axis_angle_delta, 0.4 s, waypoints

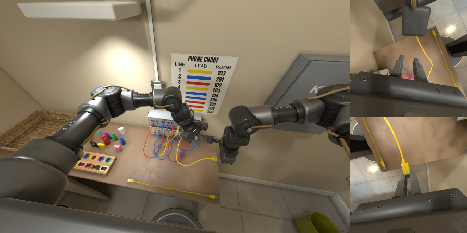R 416 -189 986, 0 0 -100, 100 -5 0, 10. L 470 -74 1036, -11 -49 -86, -80 56 -22, 25. Base. Camera 130 10 1566, 69 9 -72, 12 -99 0

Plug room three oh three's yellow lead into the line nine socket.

right position: 0.0 0.0 0.0; gripper: 0.0
left position: -4.0 -4.1 0.7; rotation: -0.45 0.49 0.75 26.4
base: 0.0 0.0 0.0
